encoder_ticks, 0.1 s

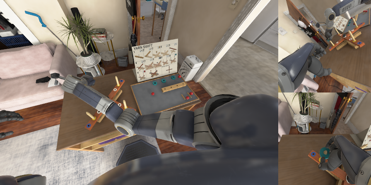R joints -52 57 13 46 -42 -71 82, 594 201 161, 21 33 -92, 86 -50 1, 21, tips 17 22 107, 17 71 108, 6 45 66, -10 42 58, -21 41 53. L joints 97 64 -63 73 117 -94 -75, 382 473 244, 26 -31 -91, -58 70 -41, 56, tips 15 -11 125, 21 -82 126, 4 -82 125, -13 -83 122, -27 -84 109. Torso joints 673. Base. Head -19 56. Camera 100 -19 670, 53 -18 -83, -32 -95 0
1460,2701,2196,2567,1569,1238,2981,21,17,22,107,17,71,108,6,45,66,-10,42,58,-21,41,53,3157,2771,1333,2878,3376,982,1193,56,15,-11,125,21,-82,126,4,-82,125,-13,-83,122,-27,-84,109,673,0,0,2048,1834,2684

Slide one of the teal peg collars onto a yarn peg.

1461,2699,2195,2563,1569,1242,2986,6,17,24,106,18,67,107,6,45,66,-10,42,58,-21,41,53,3157,2771,1333,2878,3376,982,1193,56,15,-11,125,21,-83,126,4,-82,125,-13,-83,122,-27,-84,109,673,0,0,2048,1835,2683
